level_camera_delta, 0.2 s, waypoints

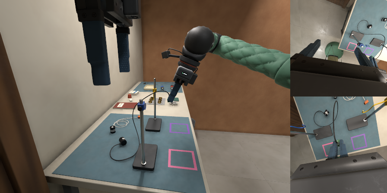R 91 169 502, -38 92 9, 24 0 97, 9. L -50 29 242, 0 100 0, 11 0 99, 110. Base. Camera 357, -1 31 95, 100 3 0

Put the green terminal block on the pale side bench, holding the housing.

R509540514497502490491 L500500500 B500500500
